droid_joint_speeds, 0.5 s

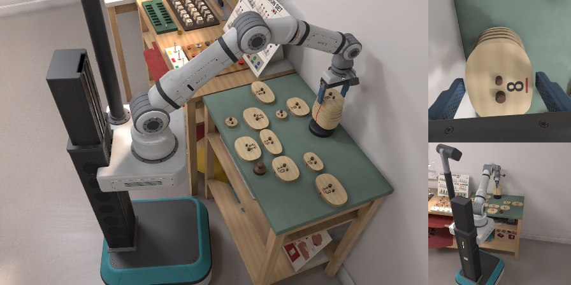R joints -12 48 66 0 66 85, 722 144 173, 0 0 -100, -96 -29 0, 90. Torso joints 486. Base. Camera 183 -897 1156, 6 65 -76, 100 -8 1

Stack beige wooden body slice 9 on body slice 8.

[-0.02, -0.05, -0.02, 0.00, 0.07, 0.02, 0.18, 0.000, 0.000, 0.000, 0.000]
